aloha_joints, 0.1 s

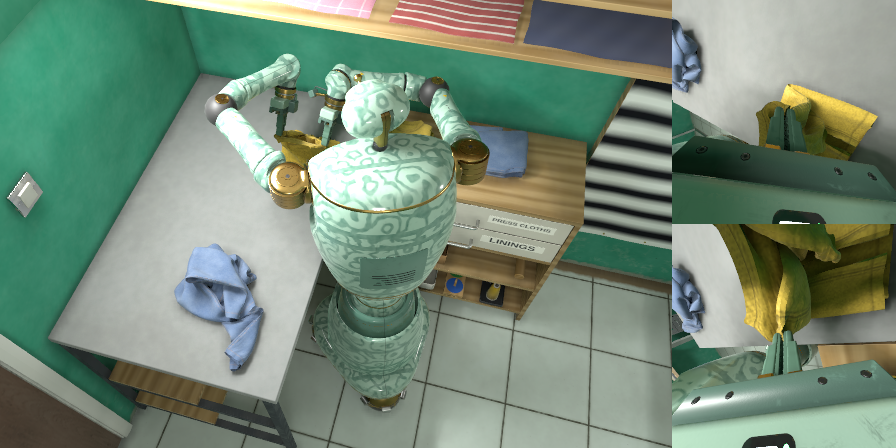R joints 93 4 -82 86 -104 98 -8, 396 110 140, -38 31 -87, 75 -44 -49, 2. L joints 111 36 -108 90 159 -135 -18, 467 251 137, -42 25 -87, 75 -44 -49, 3. Torso joints 255. Base. Camera -790 221 1501, 54 -6 -84, -15 -99 -2
[1.945, 0.631, -1.879, 1.570, 2.774, -2.350, -0.322, 0.03, 1.620, 0.064, -1.430, 1.494, -1.807, 1.714, -0.144, 0.02, 0.255, 0.000, 0.000, 0.000]

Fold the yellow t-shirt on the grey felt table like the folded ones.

[1.987, 0.751, -1.847, 1.733, 2.741, -2.310, -0.301, 0.00, 1.669, 0.023, -1.433, 1.561, -1.843, 1.720, -0.029, 0.02, 0.255, 0.000, 0.000, 0.000]
